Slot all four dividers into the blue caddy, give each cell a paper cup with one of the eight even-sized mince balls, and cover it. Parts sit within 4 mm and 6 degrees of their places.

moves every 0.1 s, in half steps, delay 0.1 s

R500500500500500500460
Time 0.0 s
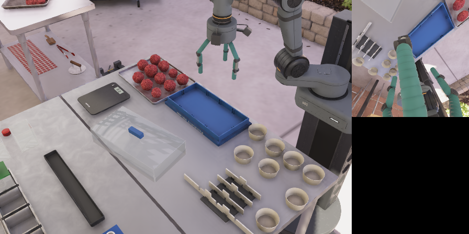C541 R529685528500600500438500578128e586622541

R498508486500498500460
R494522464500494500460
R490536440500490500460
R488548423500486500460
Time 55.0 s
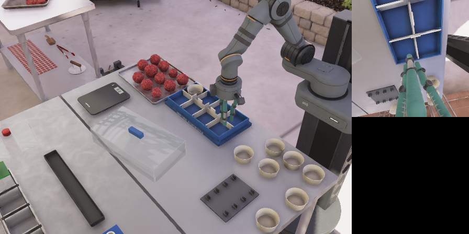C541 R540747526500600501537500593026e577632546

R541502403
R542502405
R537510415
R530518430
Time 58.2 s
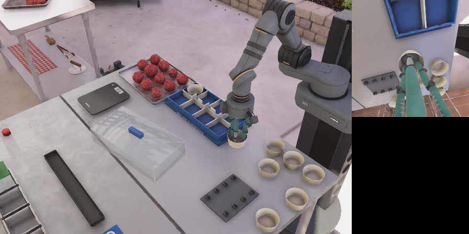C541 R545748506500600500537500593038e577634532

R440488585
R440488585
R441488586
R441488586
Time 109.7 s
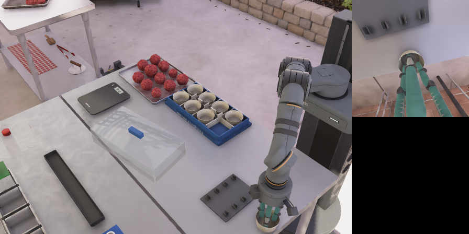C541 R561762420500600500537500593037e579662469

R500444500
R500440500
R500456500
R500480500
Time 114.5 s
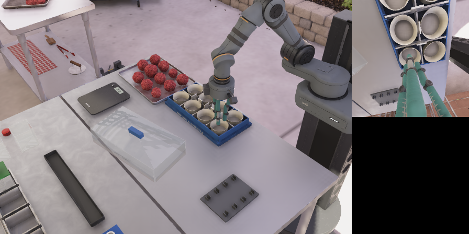C541 R532747532499600500537500593026e572635548

R499480499
hold
hold
hold
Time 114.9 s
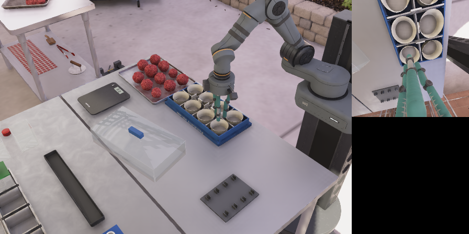C541 R532743532500600500537500593026e574633549

hold
B500495500
B500486500
B500476500
R497502506 B499467500
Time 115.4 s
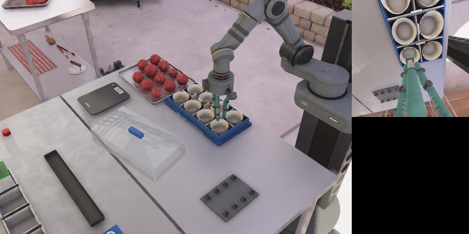C541 R531743533500600501537500593026e573633551

B499458500
B500451500
B500444500
B499439500
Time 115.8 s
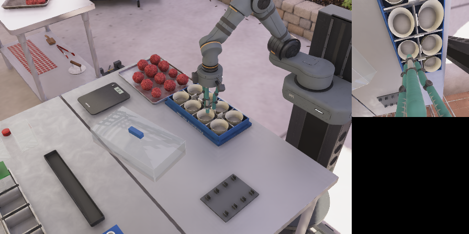C541 R520743548500600500537500593026e562633565

B499436500
B499434500
B499433500
B500433500
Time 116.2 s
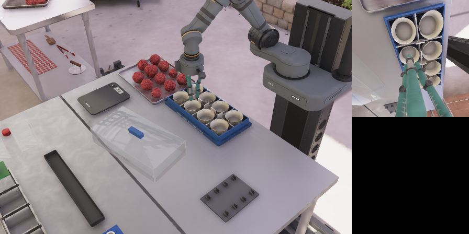C541 R503743570500600500537500593026e545633587

B499435500
B499439500
B500444500
B499450500
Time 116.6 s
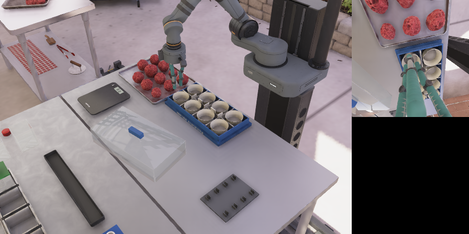C541 R485743593500600500537500593026e527633610

B499457500
B500465500
B500474500
R502500496500500500500 B499483500
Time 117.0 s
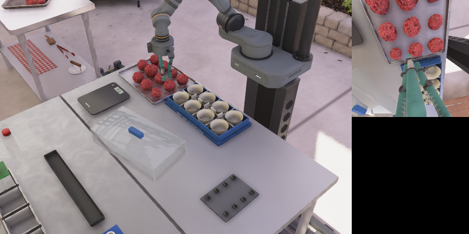C541 R473743609500600500537500593026e515633625

hold
R503498500
hold
hold
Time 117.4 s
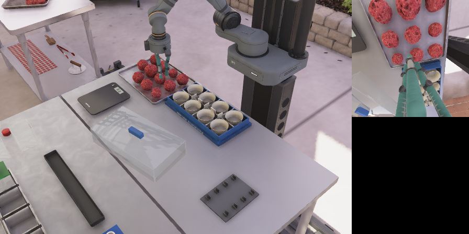C541 R471743612500600500537500593026e513633629

hold
R522498518500500500540
R549496531500500500540
R571494546500500500540
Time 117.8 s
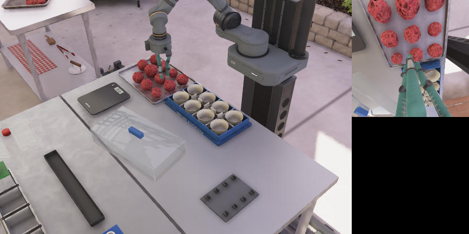C541 R473743613500600500537500593027e515632630

R582494554500500500536
R581500553
R570510544
R542528526
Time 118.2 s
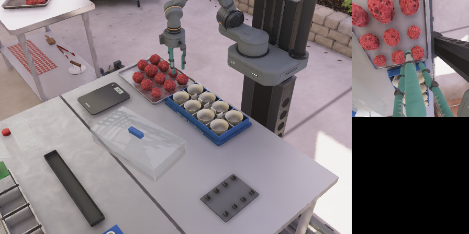C541 R489743624499600500537500593058e528626638

R517540512
R503530503
hold
hold
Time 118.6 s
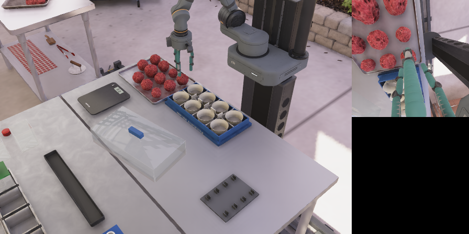C541 R495749627500600500537500593068e527627639

hold
R496516496
R496534493
R497542494
